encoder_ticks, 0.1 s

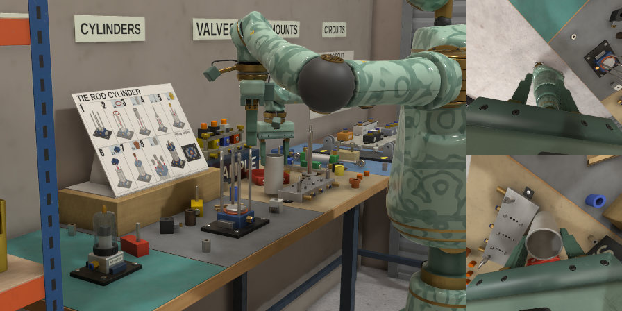R joints 62 52 -59 90 108 -114 -48, 496 -348 110, 0 0 -100, 89 46 0, 58. L joints 93 56 -73 113 143 -132 120, 426 264 286, 1 0 -100, 24 -97 0, 44. Torso joints 385. Base. Camera 134 1518 506, 25 -95 -20, -97 -26 0
2752,2644,1374,3068,3277,750,1497,58,3111,2680,1216,3328,3679,549,3409,44,385,0,0,2048

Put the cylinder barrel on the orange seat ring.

2816,2660,1366,3094,3363,674,1517,48,3111,2681,1217,3329,3679,549,3409,44,385,0,0,2048
